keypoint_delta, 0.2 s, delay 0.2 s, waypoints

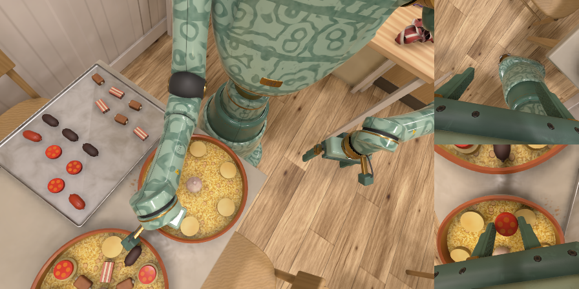R -41 660 51, 0 100 0, -91 0 41, 40. L 425 628 204, 0 100 1, -99 -1 12, 110. Base. Camera 1518, 14 93 35, 99 -15 0

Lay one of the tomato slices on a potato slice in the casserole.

R572508470496500502504500498 L500499501500501498500500499 B500500500
